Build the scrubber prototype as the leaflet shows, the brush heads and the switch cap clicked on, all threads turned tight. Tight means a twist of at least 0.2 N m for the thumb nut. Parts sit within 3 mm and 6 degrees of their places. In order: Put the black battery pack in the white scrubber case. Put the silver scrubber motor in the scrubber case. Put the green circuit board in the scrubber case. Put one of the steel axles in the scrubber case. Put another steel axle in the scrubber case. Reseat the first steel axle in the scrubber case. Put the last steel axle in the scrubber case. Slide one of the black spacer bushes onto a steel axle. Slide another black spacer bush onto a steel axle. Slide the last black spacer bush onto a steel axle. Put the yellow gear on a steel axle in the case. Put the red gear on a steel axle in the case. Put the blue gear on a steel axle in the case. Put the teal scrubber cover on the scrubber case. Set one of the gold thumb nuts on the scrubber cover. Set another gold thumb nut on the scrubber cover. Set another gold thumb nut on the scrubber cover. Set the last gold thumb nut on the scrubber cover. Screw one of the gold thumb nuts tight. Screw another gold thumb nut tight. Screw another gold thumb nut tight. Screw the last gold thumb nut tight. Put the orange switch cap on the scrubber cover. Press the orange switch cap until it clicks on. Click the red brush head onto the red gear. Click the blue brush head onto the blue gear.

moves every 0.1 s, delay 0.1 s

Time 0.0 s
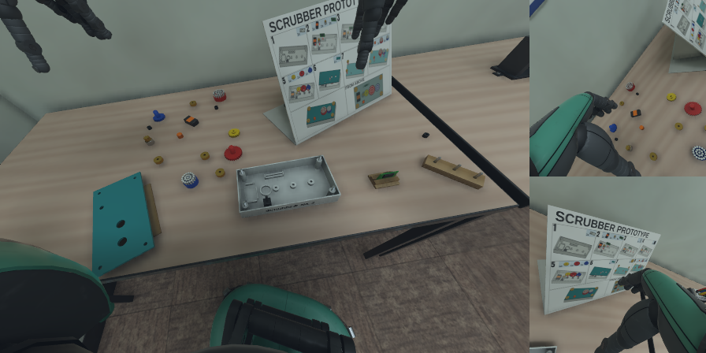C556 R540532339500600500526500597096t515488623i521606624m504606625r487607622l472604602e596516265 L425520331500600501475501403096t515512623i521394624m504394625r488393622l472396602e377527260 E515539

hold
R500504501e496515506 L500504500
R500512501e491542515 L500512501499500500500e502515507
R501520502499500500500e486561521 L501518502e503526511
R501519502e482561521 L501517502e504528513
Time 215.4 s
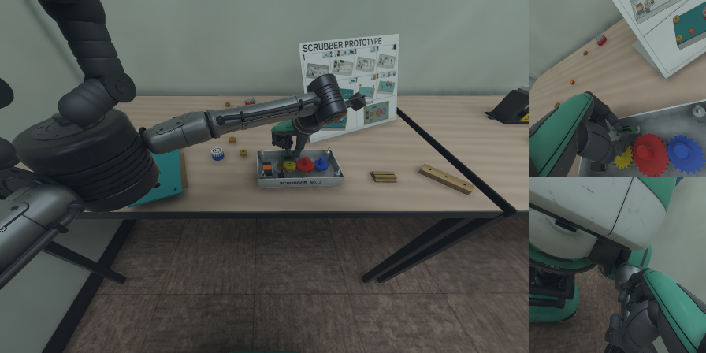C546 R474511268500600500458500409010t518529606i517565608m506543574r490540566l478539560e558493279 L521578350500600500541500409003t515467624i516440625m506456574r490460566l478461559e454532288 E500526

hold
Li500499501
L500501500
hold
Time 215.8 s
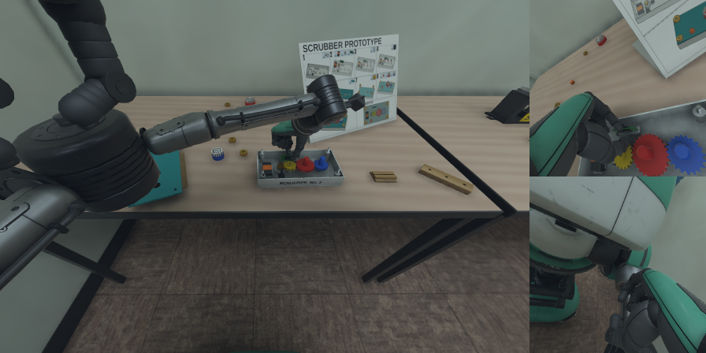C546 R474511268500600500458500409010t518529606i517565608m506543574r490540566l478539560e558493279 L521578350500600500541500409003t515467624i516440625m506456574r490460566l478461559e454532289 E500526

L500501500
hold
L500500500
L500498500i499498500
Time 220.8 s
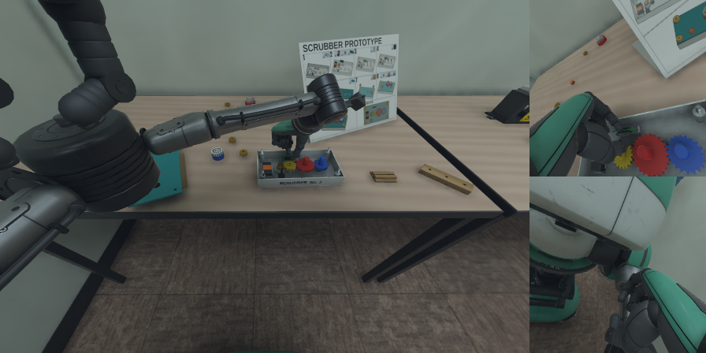C546 R474511268500600500458500409010t518529606i517565608m506543574r490540566l478539560e558493279 L521578350500600500541500409004t515467624i516439626m506456574r490460566l478461559e454531288 E500526

hold
L500499500
hold
L500499499
L500501497
L500502496
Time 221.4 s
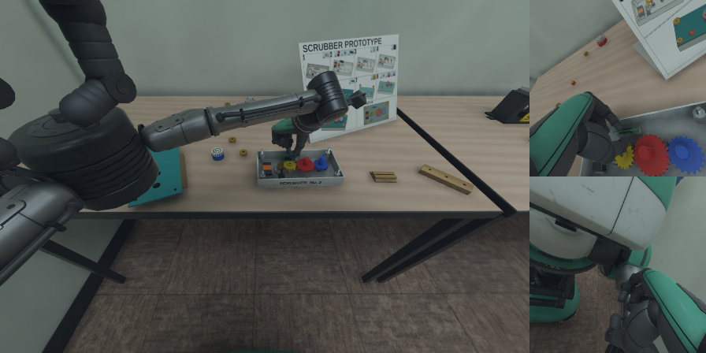C546 R474512268500600500458500409010t518529606i517565608m506543574r490540566l478539560e558493279 L521577350500600500541500409004t515467624i516439626m506456574r490460566l478461559e454530288 E500526

L500502497
L500502499
L500502500
L500502500
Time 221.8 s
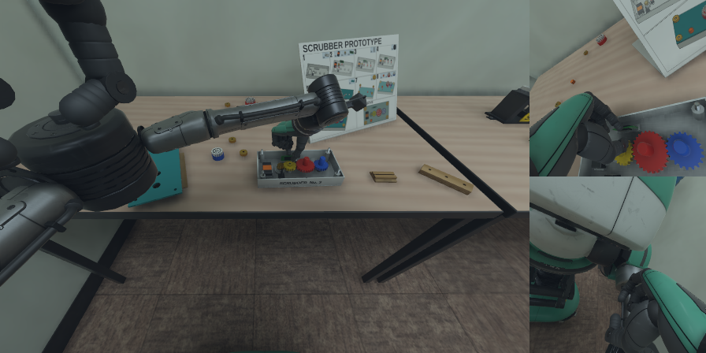C546 R474511268500600500458500409010t518529606i517565608m506543574r490540566l478539560e558493279 L521578349500600500541500409004t515467624i516439626m506456574r490460566l478461559e454531289 E500526

hold
L500502500
L500502501
L500502502
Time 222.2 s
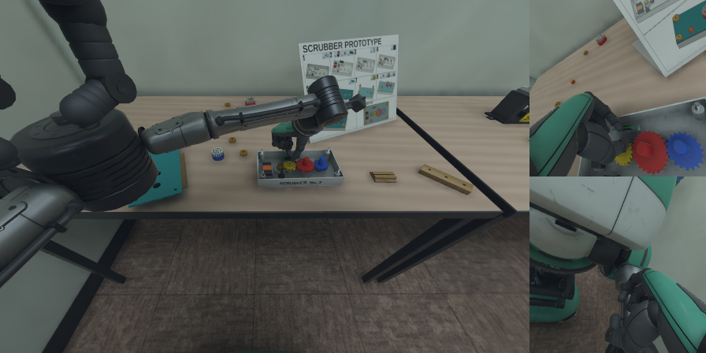C546 R474512268500600500458500409010t518529606i517565608m506543574r490540566l478539560e558493279 L521578349500600500541500409004t515467624i516440625m506456574r490460566l478461559e454531289 E500526

L500502502
L500501502
hold
hold
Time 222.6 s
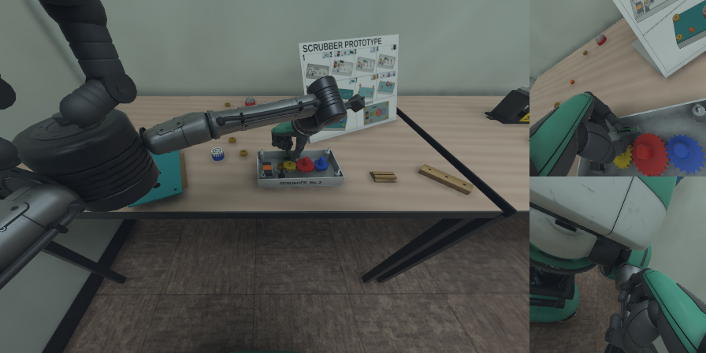C546 R474512268500600500458500409010t518529606i517565608m506543574r490540566l478539560e558493279 L521579350500600500541500409004t515467624i516439625m506456574r490460566l478461559e454531288 E500526

L500499500
L500497500
L500496500
L500495499
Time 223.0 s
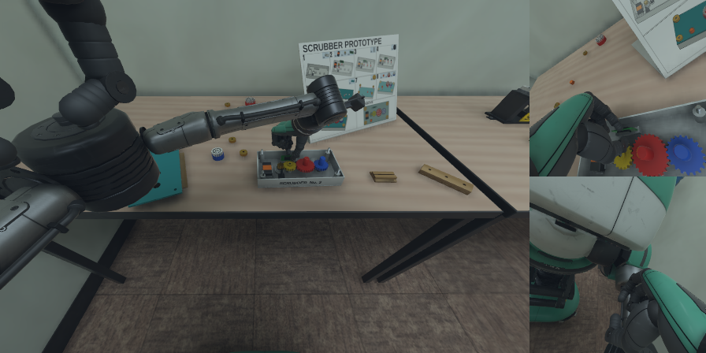C546 R474511268500600500458500409010t518529606i517565608m506543574r490540566l478539560e558493279 L521578350500600500541500409004t515467624i516439625m506456574r490460566l478461559e454531288 E500526

hold
L500498500
hold
hold
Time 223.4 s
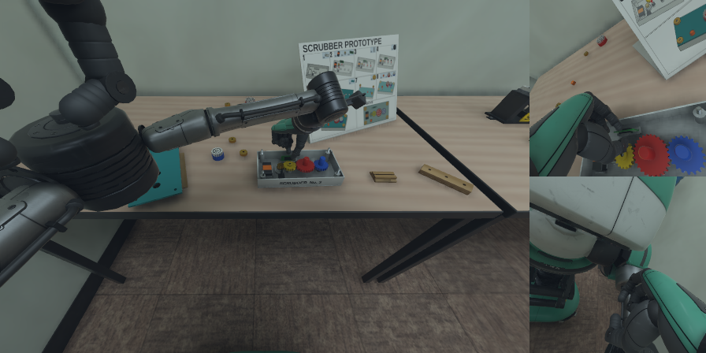C546 R474511268500600500458500409010t518529606i517565608m506543574r490540566l478539560e558493279 L521577350500600500541500409004t515467624i516439626m506456574r490460566l478461559e454531288 E500526

L502499495
L504500491
L505501491
L503502493
L502503495
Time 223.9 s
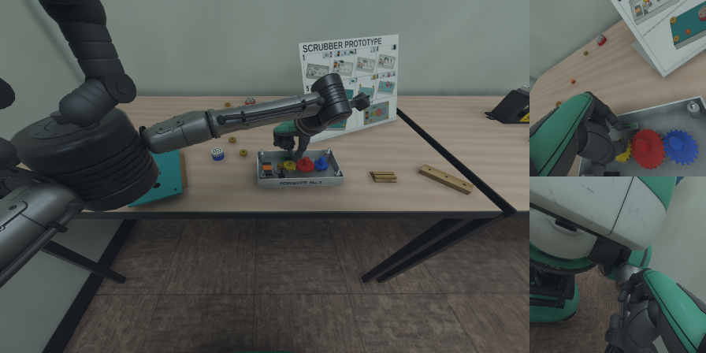C546 R474511268500600500458500409010t518529606i517565608m506543574r490540566l478539560e558493279 L522577347500600500541500409004t515467624i516439626m506456574r490460566l478461559e454531288 E500526

L500504498
L500503500
L500502501
L500501502
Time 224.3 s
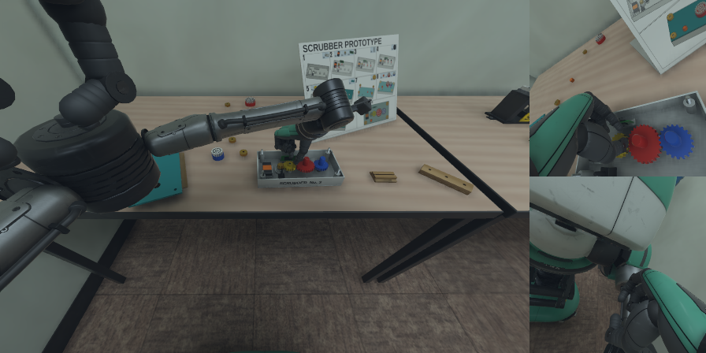C546 R474512268500600500458500409010t518529606i517565608m506543574r490540566l478539560e558493279 L523579346500600500541500409004t515467624i516439626m506456574r490460566l478461559e454532288 E500526

hold
L500500501
hold
hold
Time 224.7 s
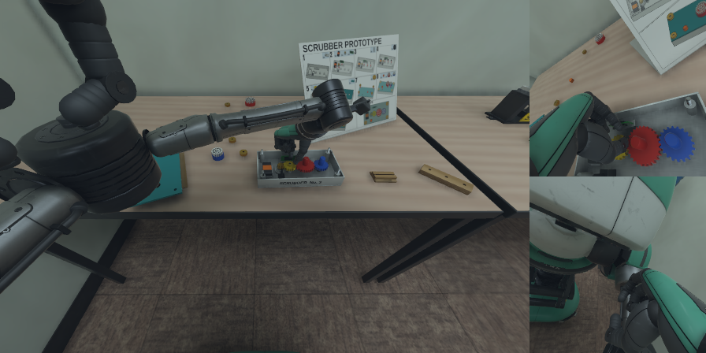C546 R474511268500600500458500409010t518529606i517565608m506543574r490540566l478539560e558493279 L523579347500600500541500409004t515467624i516439626m506456574r490460566l478461559e455532288 E500526

L500499500
hold
hold
hold
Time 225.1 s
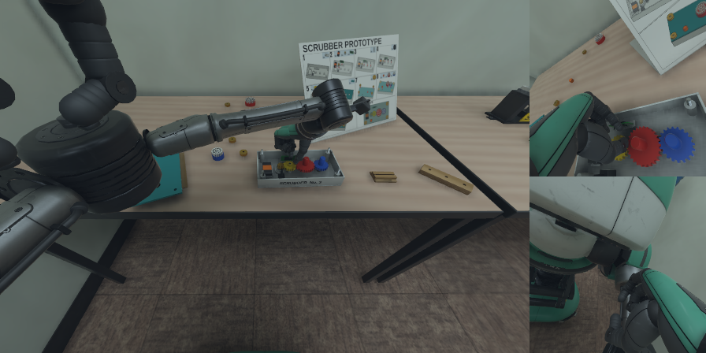C546 R474512268500600500458500409010t518529606i517565608m506543574r490540566l478539560e558493279 L523579347500600500541500409004t515467624i516439626m506456574r490460566l478461559e455532288 E500526

L500500501
L500500502
hold
hold
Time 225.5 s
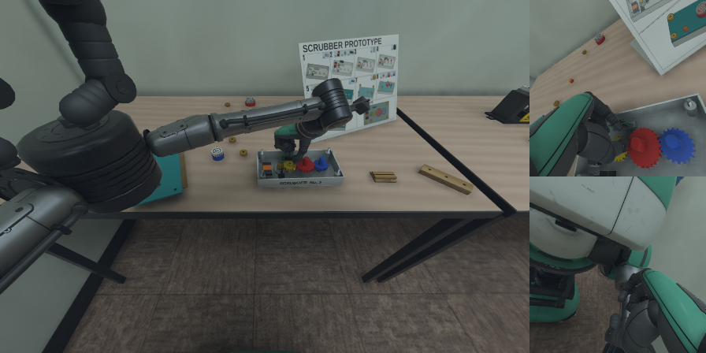C546 R474512268500600500458500409010t518529606i517565608m506543574r490540566l478539560e558493279 L523579348500600500541500409004t515467624i516439626m506456574r490460566l478461559e455532288 E500526

hold
L500499500
L500499501
hold
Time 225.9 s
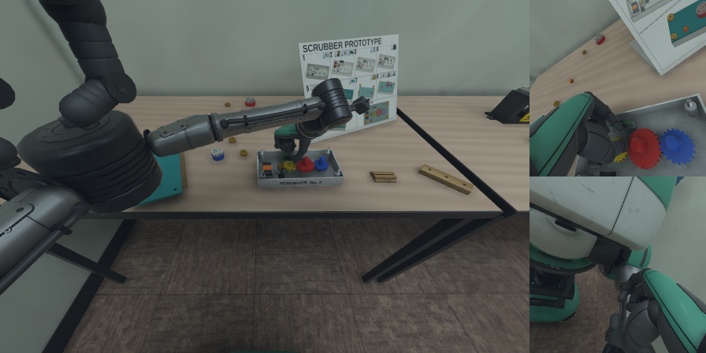C546 R474512268500600500458500409010t518529606i517565608m506543574r490540566l478539560e558493279 L523579348500600500541500409004t515467624i516439626m506456574r490460566l478461559e455532288 E500526

L500500501
hold
hold
hold
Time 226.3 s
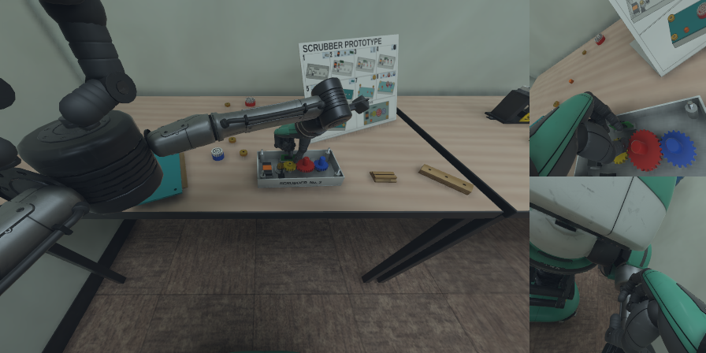C546 R474512268500600500458500409010t518529606i517565608m506543574r490540566l478539560e558493279 L523579348500600500541500409004t515467624i516439625m506456574r490460566l478461559e455532288 E500526

L500499499
L500498498
L499496498
L499494500
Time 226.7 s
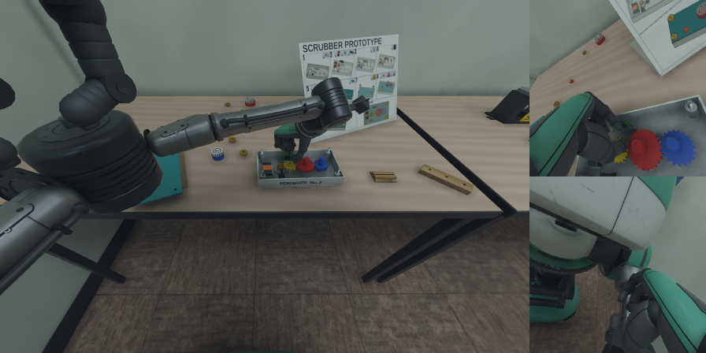C546 R474512268500600500458500409010t518529606i517565608m506543574r490540566l478539560e558493279 L523579348500600500541500409004t515467624i516439626m506456574r490460566l478461559e455532288 E500526

L498495506
L497497511
L498500510
L499501506
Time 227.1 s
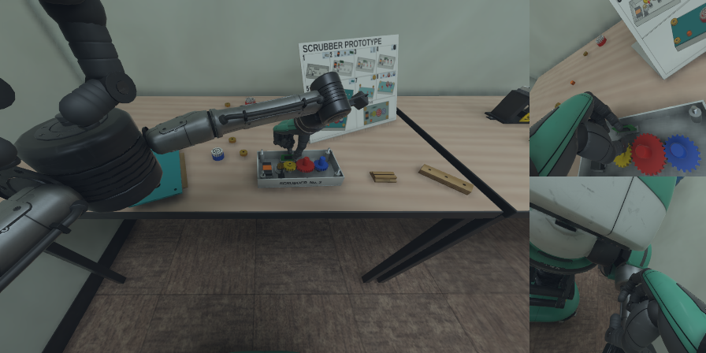C546 R474512268500600500458500409010t518529606i517565608m506543574r490540566l478539560e558493279 L522577350500600500541500409004t515467624i516439626m506456574r490460566l478461559e455531288 E500526

L499503502
L500504501
L500504500
L500502499
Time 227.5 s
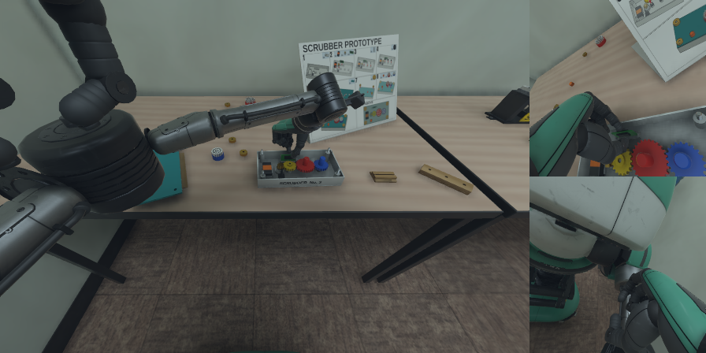C546 R474511268500600500458500409010t518529606i517565608m506543574r490540566l478539560e558493279 L521579352500600500541500409004t515467624i516439626m506456574r490460566l478461559e456532288 E500526

L500501499
L500500499
L500500499
hold
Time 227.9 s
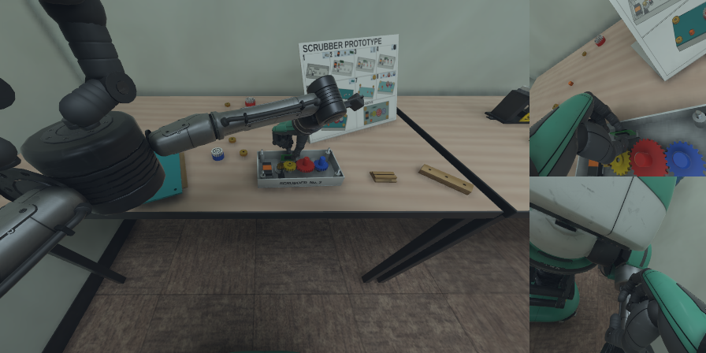C546 R474512268500600500458500409010t518529606i517565608m506543574r490540566l478539560e558493279 L521579352500600500541500409004t515467624i516439626m506456574r490460566l478461559e456532288 E500526

L500500499
hold
hold
hold
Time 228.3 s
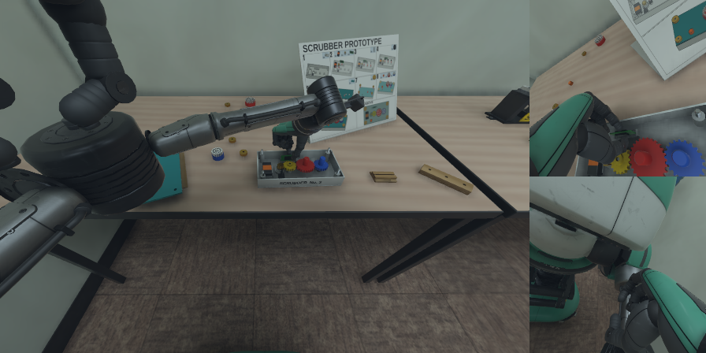C546 R474512268500600500458500409010t518529606i517565608m506543574r490540566l478539560e558493279 L522579351500600500541500409004t515467624i516439626m506456574r490460566l478461559e455532288 E500526

hold
hold
hold
hold
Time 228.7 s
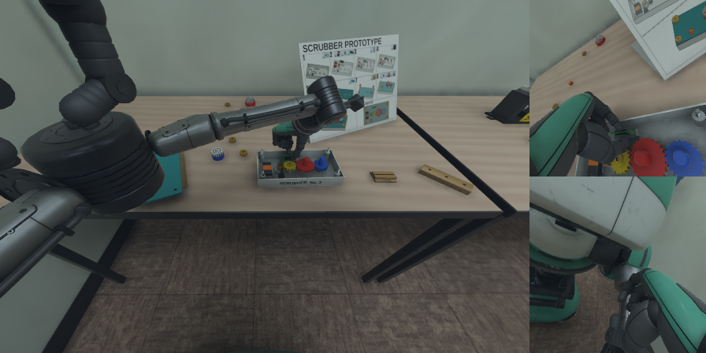C546 R474512268500600500458500409010t518529606i517565608m506543574r490540566l478539560e558493279 L521579351500600500541500409004t515467624i516439626m506456574r490460566l478461559e455532288 E500526

hold
L500499499
hold
hold
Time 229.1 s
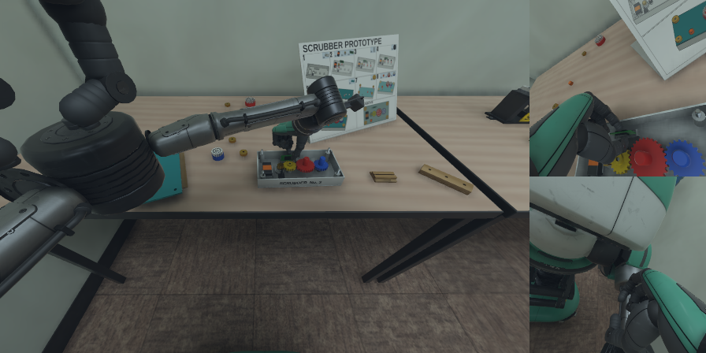C546 R474512268500600500458500409010t518529606i517565608m506543574r490540566l478539560e558493279 L521579351500600500541500409004t515467624i516439626m506456574r490460566l478461559e455532288 E500526

hold
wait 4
L500500499
hold
hold
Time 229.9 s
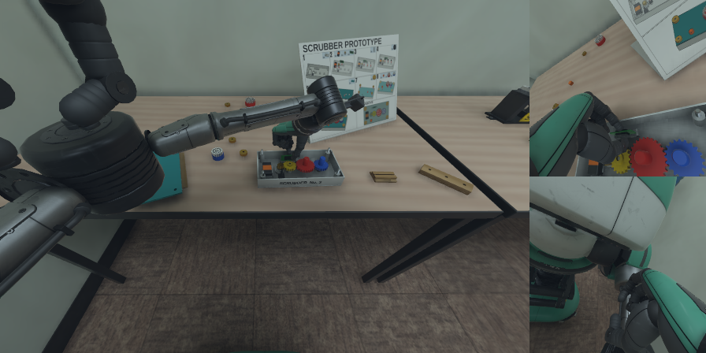C546 R474512268500600500458500409010t518529606i517565608m506543574r490540566l478539560e558493279 L521579351500600500541500409004t515467624i516439626m506456574r490460566l478461559e455532288 E500526

hold
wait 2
L500499499
hold
hold
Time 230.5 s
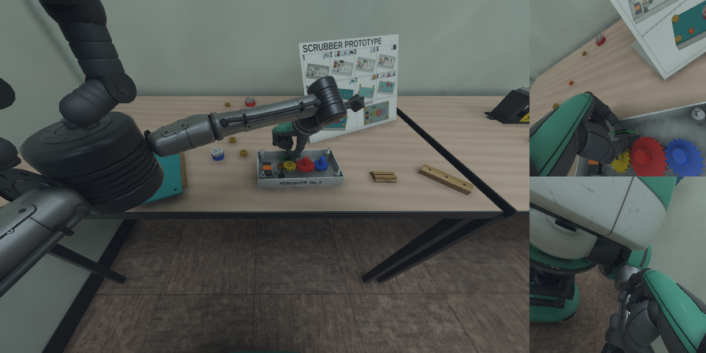C546 R474512268500600500458500409010t518529606i517565608m506543574r490540566l478539560e558493279 L521579351500600500541500409004t515467624i516439626m506456574r490460566l478461559e455532288 E500526

hold
L500499501
hold
L500499501
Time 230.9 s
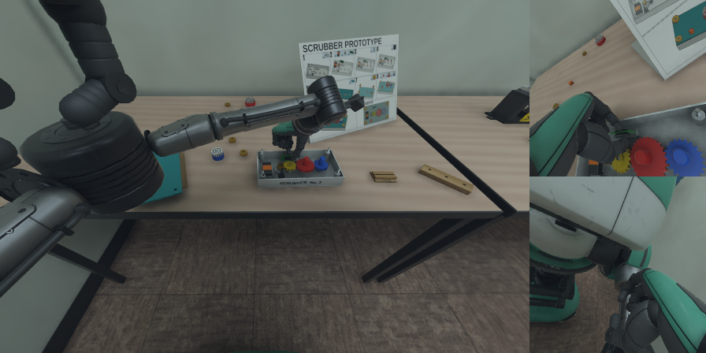C546 R474512268500600500458500409010t518529606i517565608m506543574r490540566l478539560e558493279 L521579351500600500541500409004t515467624i516439626m506456574r490460566l478461559e455532288 E500526

L500498501e501495500
L500496501
L500494500
L500492500
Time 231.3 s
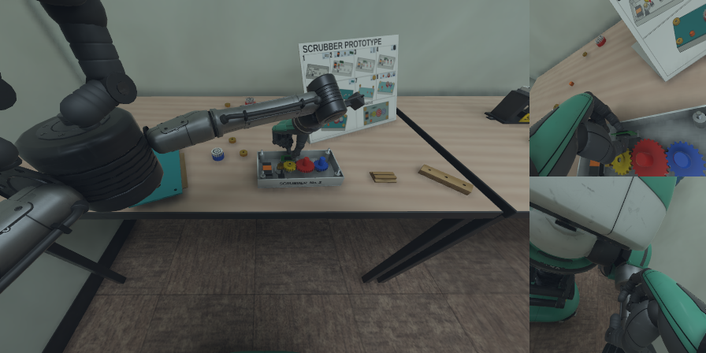C546 R474512268500600500458500409010t518529606i517565608m506543574r490540566l478539560e558493279 L521578352500600500541500409004t515467624i516439626m506456574r490460566l478461559e456531288 E500526

L500491500
hold
hold
hold
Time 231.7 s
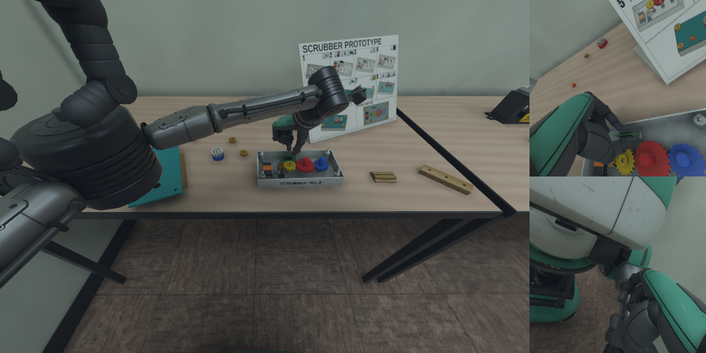C546 R474512268500600500458500409010t518529606i517565608m506543574r490540566l478539560e558493279 L521576352500600500541500409004t515467624i516439626m506456574r490460566l478461559e456530288 E500526

L490489498500505500500
L477479497500511500500
L456483495500520500500
L441494492499529500500e416501491
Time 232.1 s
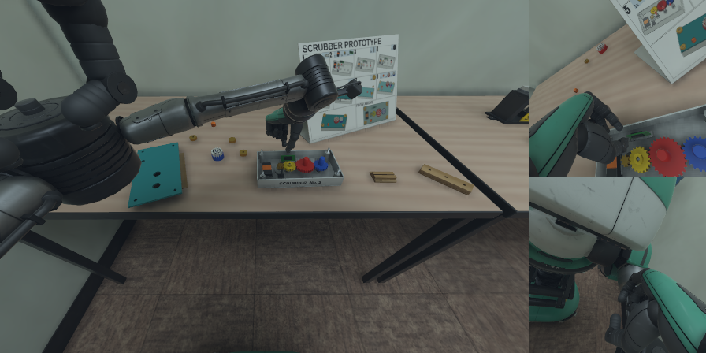C546 R474512268500600500458500409010t518529606i517565608m506543574r490540566l478539560e558493279 L515571351500600500531500405004t515467624i516439626m506456574r490460566l478461559e448528289 E500526

L432499491499533499500e409504479
L430500490499534499500e414505468
L431499490500534499500e425506461
L432500490500534500500e436507457
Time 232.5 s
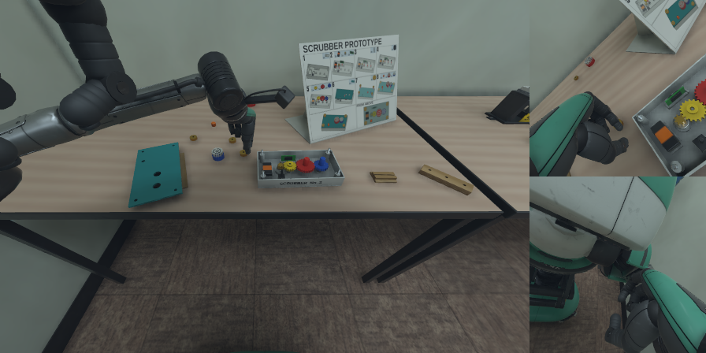C546 R474512268500600500458500409010t518529606i517565608m506543574r490540566l478539560e558493279 L487570348500600500484500401004t515467624i516439626m506456574r490460566l478461559e414530281 E500526

L432499491500534500500e447506456
L431500491499534499500e458505458
L431499492499534499500
L431499492500534499500
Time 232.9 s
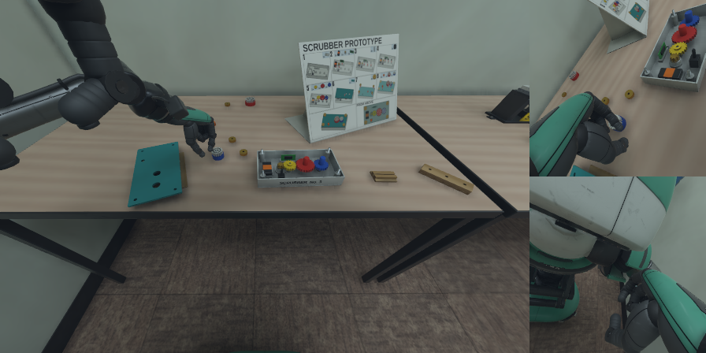C546 R474511267500600500458500409010t518529606i517565608m506543574r490540566l478539560e558493279 L459570344500600500440500420004t515467624i516439626m506456574r490460566l478461559e390532263 E500526

L435499493500532499500
L442499493500529499500
L457500495500522500500
L471500496499515500500
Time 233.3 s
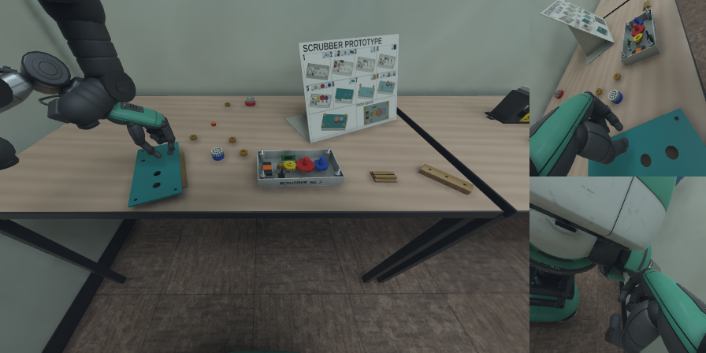C546 R474511268500600500458500409010t518529606i517565608m506543574r490540566l478539560e558493279 L433570341501600501411501453004t515467624i516439626m506456574r490460566l478461559e384534254 E500526

L483500498499508500500
L491500499499504501500
L496500499500502501500
hold
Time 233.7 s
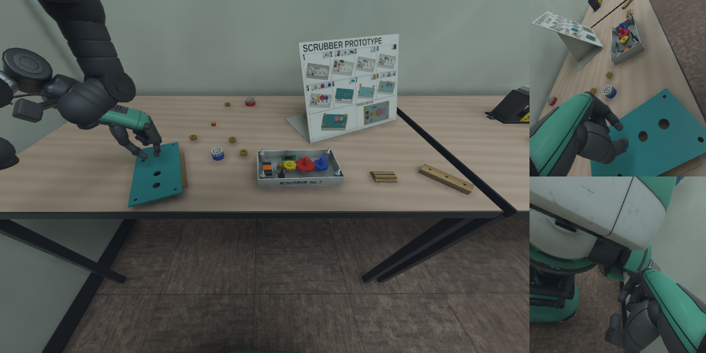C546 R474511268500600500458500409010t518529606i517565608m506543574r490540566l478539560e558493279 L426570340500600500407500464004t515467624i516439626m506456574r490460566l478461559e384534254 E500526

hold
L500500500
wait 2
Lt500501500
Lt500508502i500494501m500500504r500500501
Lt497528502i498467499m498488524r500501512l501501506
Lt500549495i502445490m497454540r497477541l499495528
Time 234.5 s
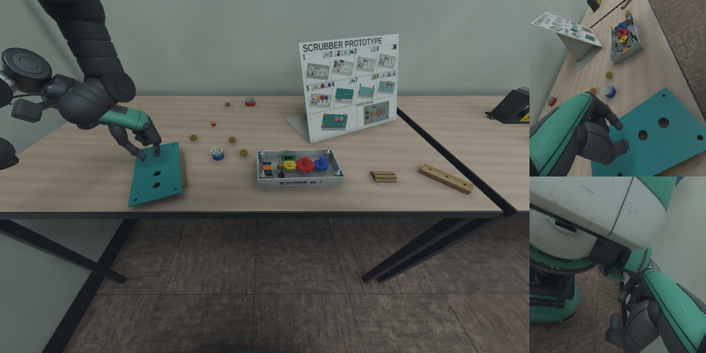C546 R474511268500600500458500409010t518529606i517565608m506543574r490540566l478539560e558493279 L426570340500600500407500464011t514472625i515435626m506456578r490460567l479461560e384534254 E500526

Lt499552486i502446483m495424529r494436545l494461544
Lt501540482i506469486m500429507r496418524l488422522
Lt500522486r500441499l493422493
Lt502509492i503493495m502485494r503475492l500458482
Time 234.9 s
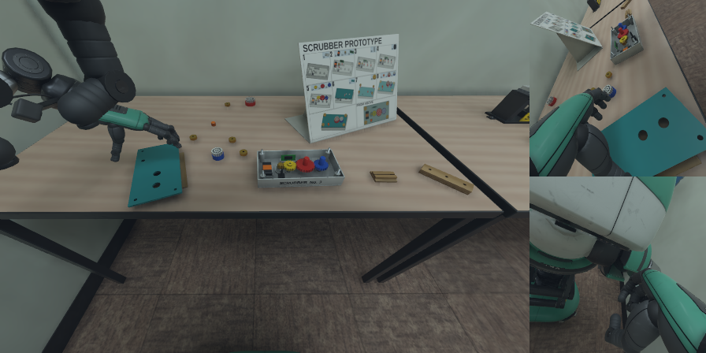C546 R474511268500600500458500409010t518529606i517565608m506543574r490540566l478539560e558493279 L426570340500600500407500464096t514531612i519376611m503378612r485389614l468402604e384534254 E500526

Lt501503496r502488494l502490491
L500501500t501497502i501502502m500502502r501497500l502500500
L500509500t500496504m500505504e500499500
L500517500m500505504e500502500
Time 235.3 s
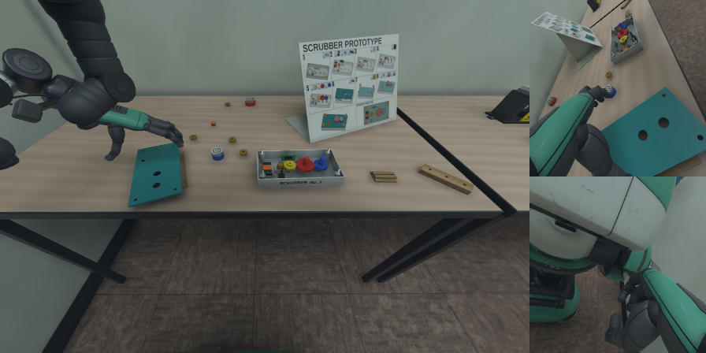C546 R474511268500600500458500409010t518529606i517565608m506543574r490540566l478539560e558493279 L426571340500600500407500464096t515534608i521374610m504372610r488374608l471380589e384534254 E500526

L500517500t500499501m500501501r500501501e499502498
L500513499t500496502i500503501m500501500
L500507500500500500500t500499500i499500500
L500505499t500498501i500501501m500501501
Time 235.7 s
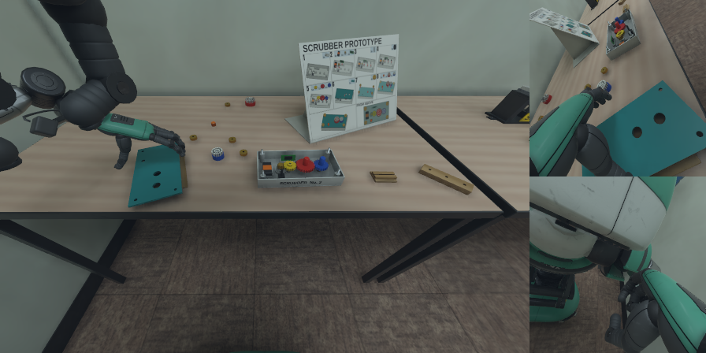C546 R474512268500600500458500409010t518529606i517565608m506543574r490540566l478539560e558493279 L426577340500600500407500464096t515530611i521378612m504375613r488375609l471379589e383535254 E500526

Lt500497502i500502501m500502501
L500501500
Lt500497502i500502501
hold
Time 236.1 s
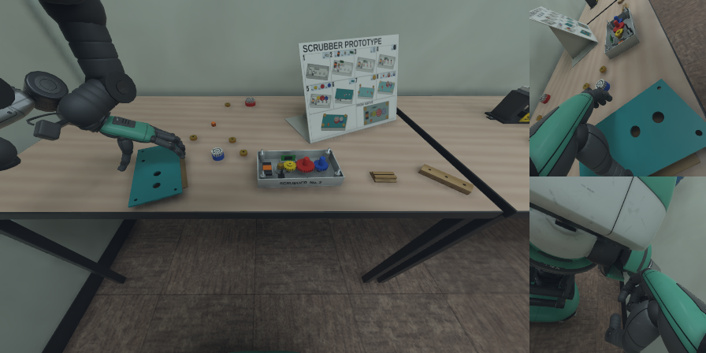C546 R474511268500600500458500409010t518529606i517565608m506543574r490540566l478539560e558493279 L426578340500600500407500464096t515527613i521379613m504377613r488375609l471379589e383536254 E500526

hold
L499507500t500501500i500500501m500502503r500503503l501503503
L497515501
L498516501t500502500i500498499m500498500
L499511501t500499501i500501501m500500499
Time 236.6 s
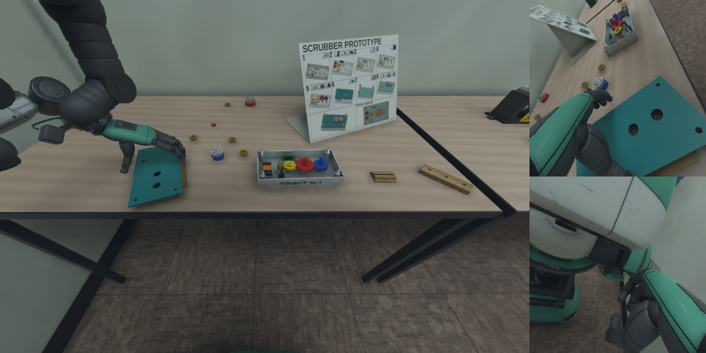C546 R474512268500600500458500409010t518529606i517565608m506543574r490540566l478539560e558493279 L426582340500600500407500464096t515527614i521379614m504379616r488377612l471382591e384537254 E500526

L500505500t500501499m500501500
Lt500500499i500501500
Lt500496502i500502501m500503502
Lt501500500i500499500m500500501
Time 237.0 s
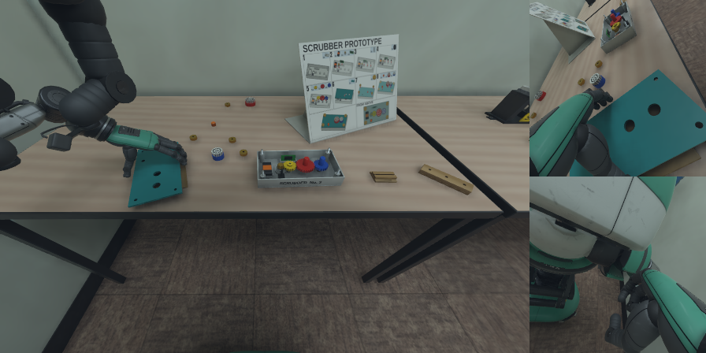C546 R474511268500600500458500409010t518529606i517565608m506543574r490540566l478539560e558493279 L425585341500600500407500464096t514527614i521380615m504379616r488378612l471382592e384538254 E500526

Lt501498501i500500501m500501501r500503502l500502502
Lt500497502i500504503m500504503r500506504l500504504
Li500506504l500504504
Lt500497502i500506504m500505503r500505503l500505504
Li500505503m500505503r500505503l500505504
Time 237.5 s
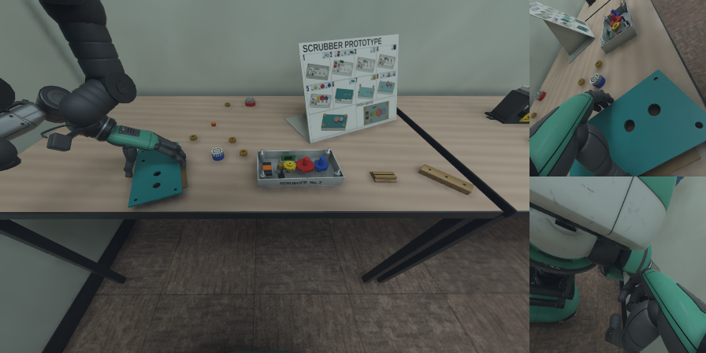C546 R474512268500600500458500409010t518529606i517565608m506543574r490540566l478539560e558493279 L425585341500600500407500464096t515523617i521384618m504383619r488383616l471386595e384538254 E500526

Lt500498501m500504503r500505503l500504503
Lt500498502i501500500m500504503r500504503l500504503
Lt500502499m500505503r500505503l501506504
Lt500501500i500502501m500501500r500501500l500504503
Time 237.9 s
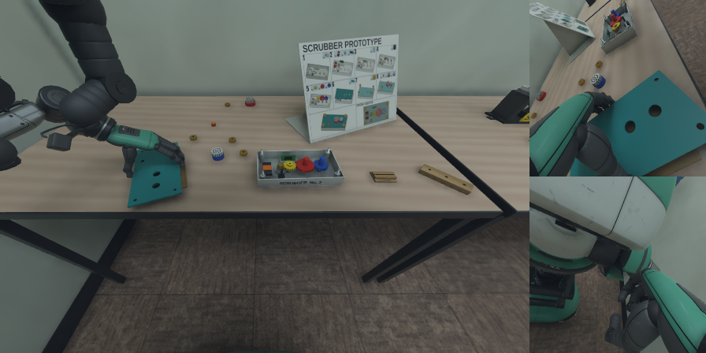C546 R474512268500600500458500409010t518529606i517565608m506543574r490540566l478539560e558493279 L425584341500600500407500464096t515521618i521387620m504388622r488388619l471391599e384538254 E500526

Lt500495502i500504502r500502501
Lt500489504i499506502m500500499r500501500
Lt500489503i500506502m500503500r500503501
Lt499492502m500505501r500505501
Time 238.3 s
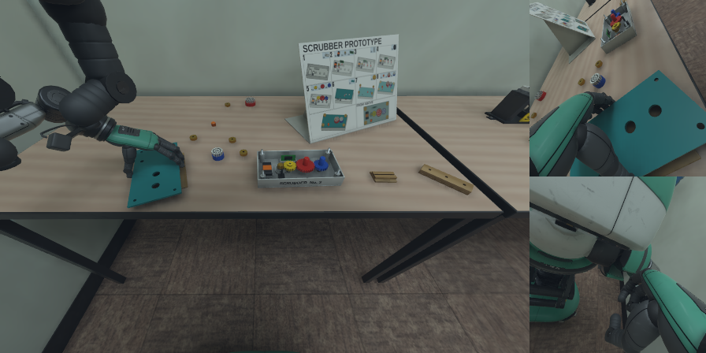C546 R474512268500600500458500409010t518529606i517565608m506543574r490540566l478539560e558493279 L425584341500600500407500464096t516520619i521388621m504388622r488389620l472396602e384538254 E500526

Li500507503r500505501
Li500508503r500504501
Lt498494502
hold
L501497500
L503484500500499500500
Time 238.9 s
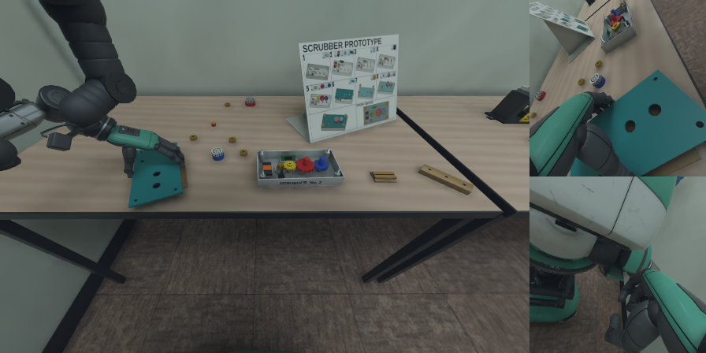C546 R474512268500600500458500409010t518529606i517565608m506543574r490540566l478539560e558493279 L425584341500600500407499464096t516519619i521388620m504389622r487389619l472396602e384538254 E500526

L509469500500497499500t497494501
L528464500500490500500
L547470501500483500500
L561482501500479500500e505492508
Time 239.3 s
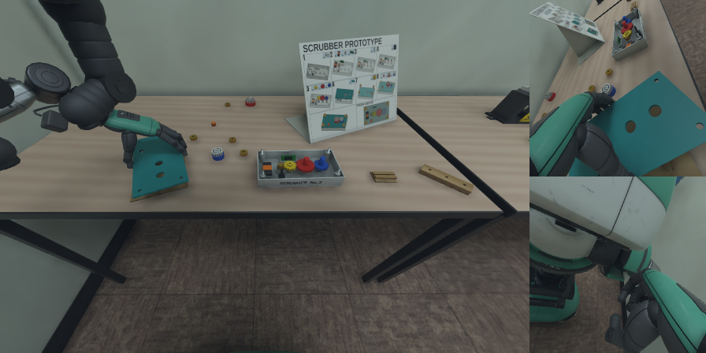C546 R474511268500600500458500409010t518529606i517565608m506543574r490540566l478539560e558493279 L433573341500600499411499455096t515519619i521388620m504389622r487389619l471396602e384535254 E500526

L566493501500477500500e509493514
L568499501500476500500e514494520
L568500501500475500500
L568499502500475500500
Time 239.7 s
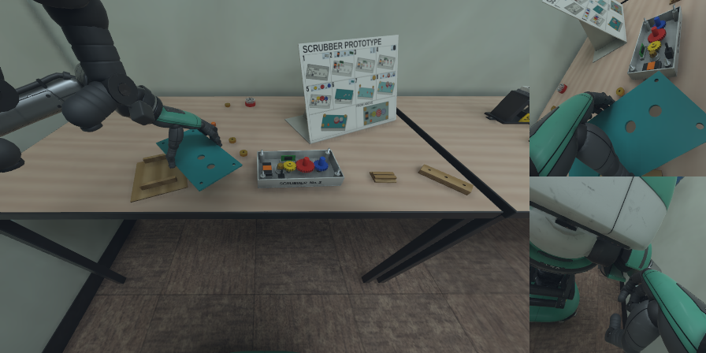C546 R474512268500600500458500409010t518529606i517565608m506543574r490540566l478539560e558493279 L461571341500600499431499428096t515519619i521388620m504389622r487389619l471396602e388533260 E500526

L568499501501476500500
L568500501501476500500
L568500502500475500500e554492538
L568499502500475500500t498495501m500505501r501504501e562490535
